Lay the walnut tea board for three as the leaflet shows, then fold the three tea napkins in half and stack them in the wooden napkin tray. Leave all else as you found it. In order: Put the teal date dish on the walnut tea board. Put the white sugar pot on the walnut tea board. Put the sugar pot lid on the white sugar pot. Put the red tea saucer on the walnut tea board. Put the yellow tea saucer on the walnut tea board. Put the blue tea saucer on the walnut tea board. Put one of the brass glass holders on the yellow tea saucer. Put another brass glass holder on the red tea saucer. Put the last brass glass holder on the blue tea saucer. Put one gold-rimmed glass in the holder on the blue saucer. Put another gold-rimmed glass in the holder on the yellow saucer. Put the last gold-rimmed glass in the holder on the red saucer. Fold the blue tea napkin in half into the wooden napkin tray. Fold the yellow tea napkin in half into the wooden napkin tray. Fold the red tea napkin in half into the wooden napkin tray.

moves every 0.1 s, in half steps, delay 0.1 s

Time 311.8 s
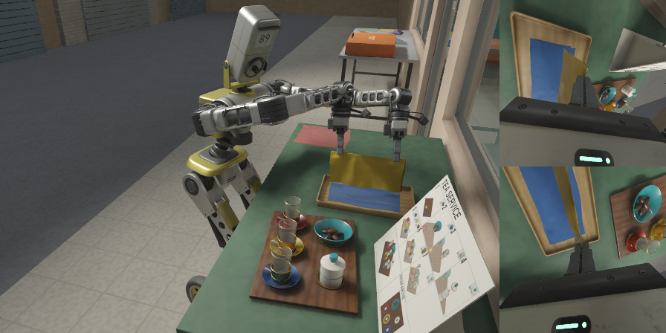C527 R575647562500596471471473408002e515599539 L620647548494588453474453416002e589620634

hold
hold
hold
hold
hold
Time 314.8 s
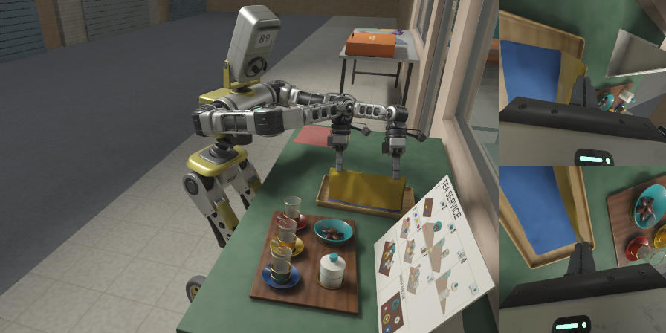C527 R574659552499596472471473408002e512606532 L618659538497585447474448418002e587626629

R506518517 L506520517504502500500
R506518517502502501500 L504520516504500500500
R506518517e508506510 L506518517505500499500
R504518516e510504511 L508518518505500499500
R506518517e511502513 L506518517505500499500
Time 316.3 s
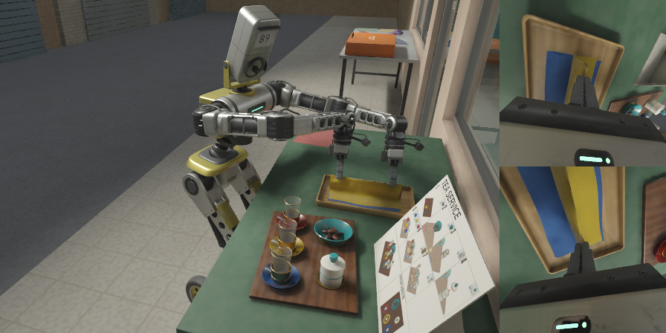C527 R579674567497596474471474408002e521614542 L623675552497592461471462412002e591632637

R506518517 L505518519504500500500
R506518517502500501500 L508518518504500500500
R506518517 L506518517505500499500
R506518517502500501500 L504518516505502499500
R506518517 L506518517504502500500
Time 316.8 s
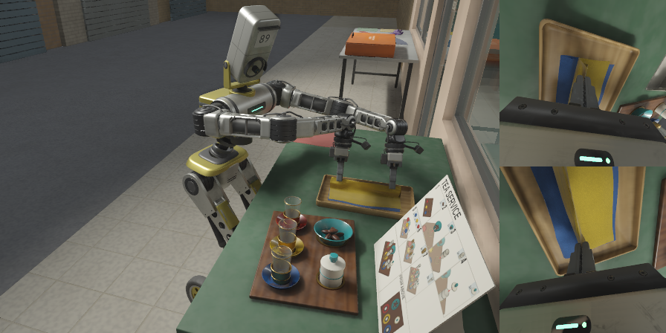C527 R580679572496597475470475408002e523617545 L625680557498594465471466410002e592634640

R504518516 L506518517504500500500
R504514514502502501500 L505514515504500500500
R503512511 L503512511504500500500
R502508508 L502510508
R502504504
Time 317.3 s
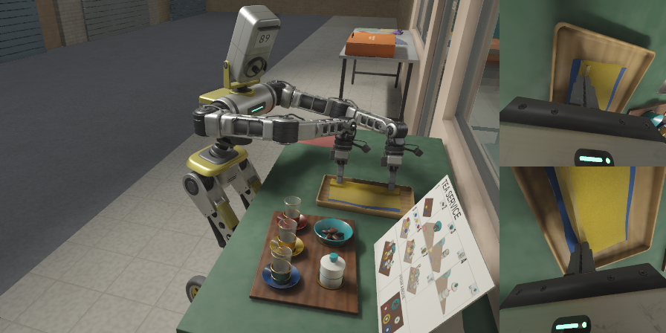C527 R581684576494597476470476408002e525620549 L626684561497595469471470409002e592635641

hold
hold
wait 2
R501500503 L501500503
R501502505 L502500504
R501502505 L503500506
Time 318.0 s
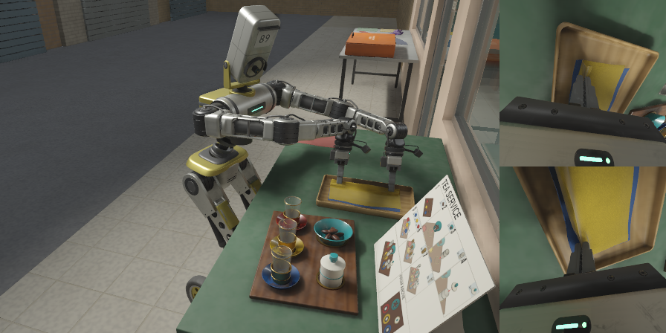C527 R582684576494597476470476408002e526621550 L626684562498595470471470409002e592635642

R501500505500498500500 L503500506
R501500505 L503502506501500498500
R503500506 L501502505
R503502506 L501502505
R501502505 L501500505
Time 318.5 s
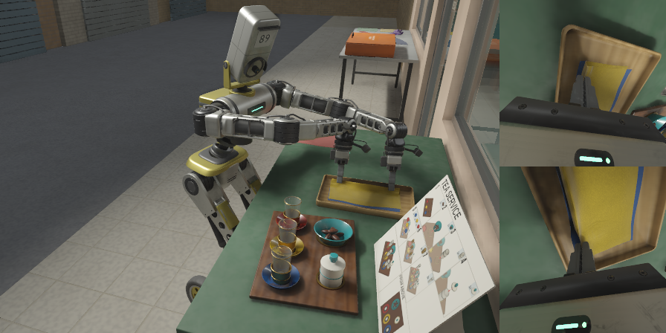C527 R582685578495597476471476407002e526621551 L627685564498595470470471409002e593636643

L502500504502500501500
hold
hold
hold
hold
R500500500500500500514 L500500500500500500514
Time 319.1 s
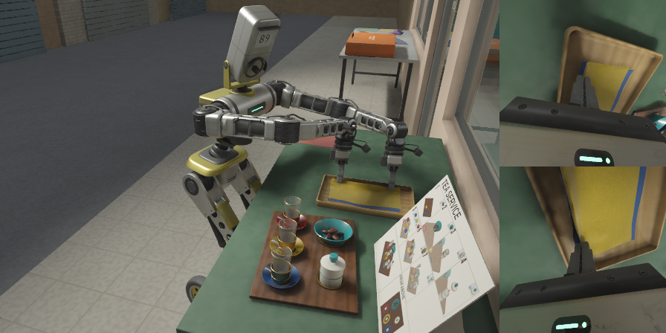C527 R582685579495597476471476407002e526621552 L627685565498596471471471409002e593635643

hold
hold
hold
R501498503500502500504 L499498502500500500504
R502494504 L498496503498500499500
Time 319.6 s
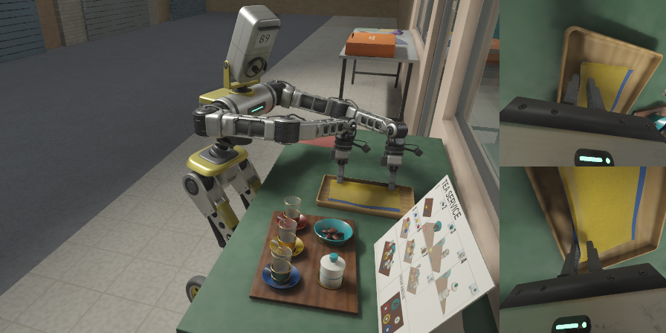C527 R582685579495597476471476407016e526621552 L627685564498596471471471409016e593635643

R501490505 L500492504
R501490505 L501492505
R501488503 L502488504
R502484501 L501484503
R500482500502500501500 L502480501
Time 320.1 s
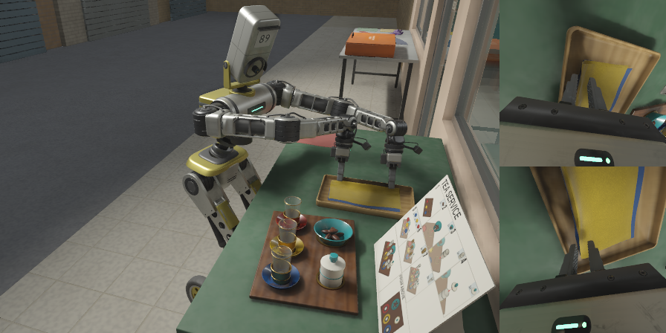C527 R583682580494597476470476408020e527620553 L627683566498595470471471409020e594635645

R499480502 L500478500503500499500
R500480500503500499500e496482495 L498480499
R501482498 L498484499
R501488498 L501490498
hold
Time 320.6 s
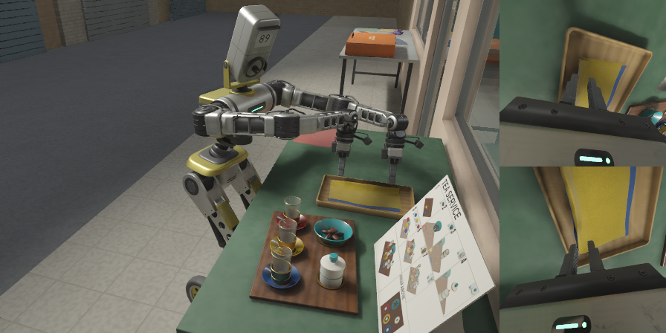C527 R583677580495597478470477407020e526617552 L627677566499596471470472409020e594632645

L500498500
hold
hold
hold
R500490500500498500518 L501490505502498501518
R498478499500494500500 L505478512502494501500
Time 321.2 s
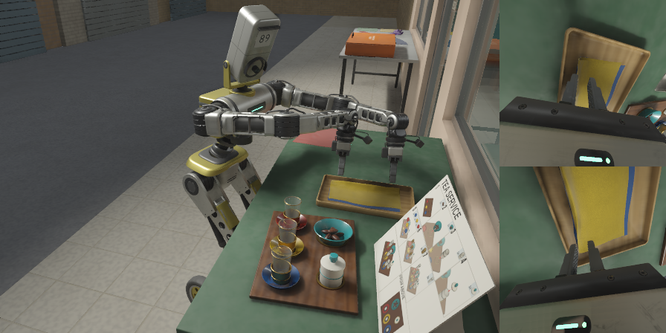C527 R583676580494597478470477407021e526616552 L627677566498596471471472409020e594632644

R499466497502488501500 L508466518502488501500
R499458497502484501500 L506458525504484500500
R502456497503480499500 L507456532504480500500
R502458497503474499500 L511458537505476503500
R502468497502472501500 L510468538505474503500
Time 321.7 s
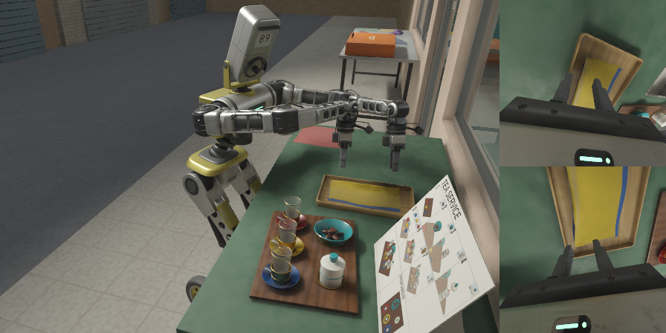C527 R583666579498598479484479403038e525612550 L629666572502597474485475404038e596627649

R504476498502474501500 L507474539505474503500
R505482496502474501500 L508480542505474503500
R506484497502474501500 L506484541505474503500
R509486496503474499500 L504486540505474503500
R509488496503474499500 L504488540504474505500
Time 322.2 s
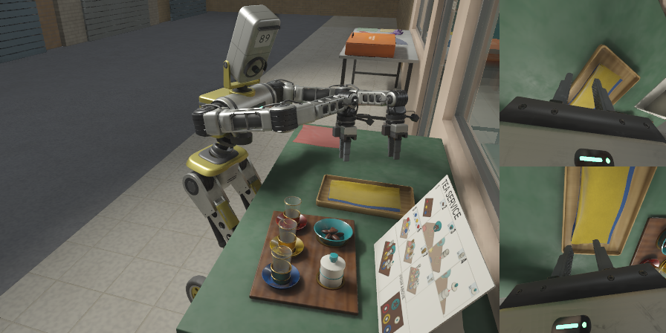C527 R584660579502598481510481402038e524609549 L631660583505598480510479403038e597624656

R509492496502476501500 L502492536504476505500
R508494498502478501500e499490502 L501496533502478504500
R505498499502482501500 L501498526502484504500
R505498499500488500500 L499500518502490501500
L500500507502494501500
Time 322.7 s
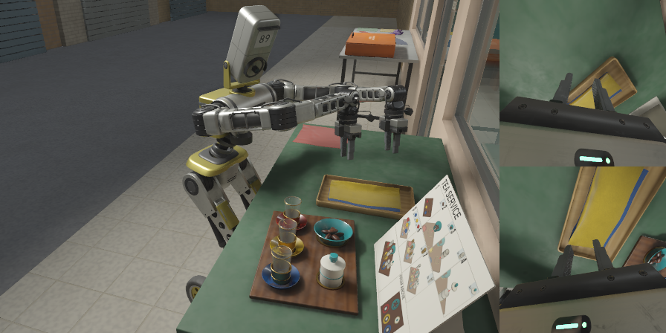C527 R586658578505599484530483406038e523608548 L632658592505598483529483406038e598624663

R500500500500498500500
L500500500500500500500
hold
hold
B500500501
B500500505
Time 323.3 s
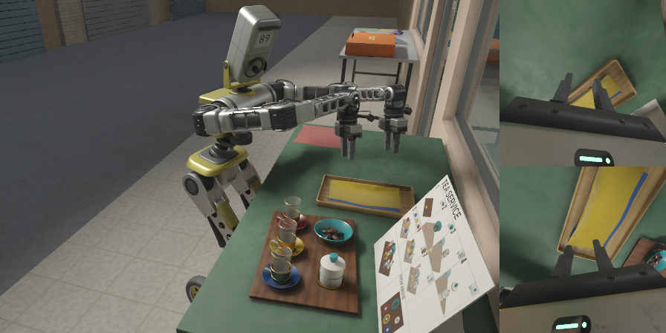C527 R587658578506598484531483407038e523608548 L632658593505599484531483407038e598624664

B499500514
B499500525
R501500503 B498500536
L501500503 B498500545
B498500553
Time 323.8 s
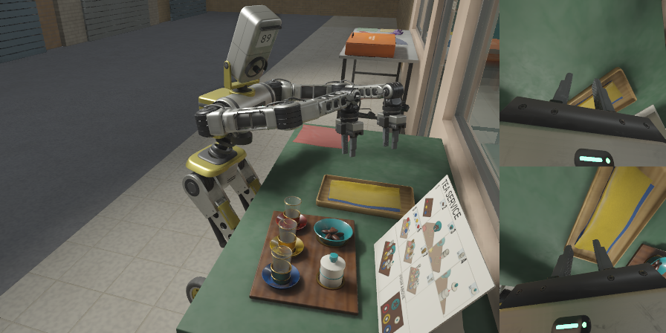C527 R590658586507599484538483409038e528608551 L634658604507599484538483409038e595624673

B497500560
B497500566
R501500503 L499500502 B497500571
B496499575
B496499577
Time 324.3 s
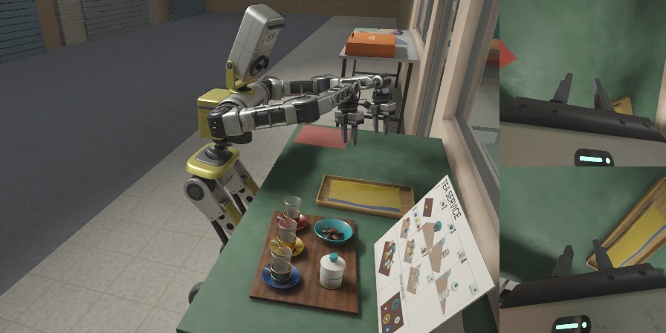C527 R597658614510598486558483420038e545608566 L635658642510599486558483420038e581624700

L499498502 B496500578
R500500500 B497500578
B497500577
B496500573
B496500568
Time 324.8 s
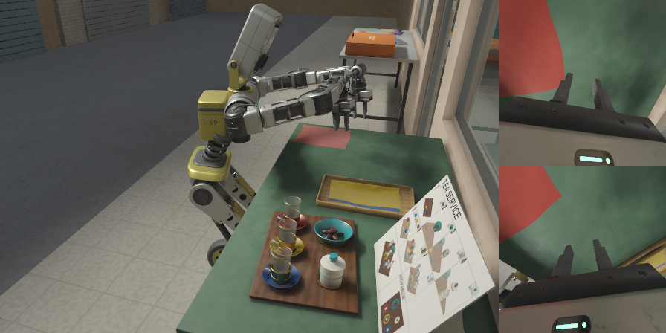C527 R595658650514598490579483441038e560608589 L623658688514599490579483441038e555624728

B497500562
L501500498 B498500555
R501500498 B498500547
L501500498 B498499539
L501500498 B499499529
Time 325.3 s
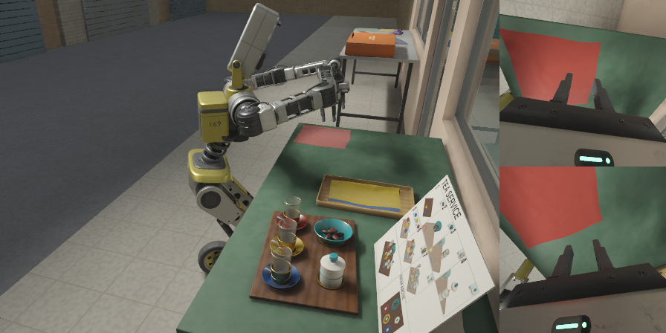C527 R586658676516598493590483461038e566608609 L605658720516599493590483461038e530624743

R501500498 B499500519
L501500498
R501500498 L501500498
hold
hold
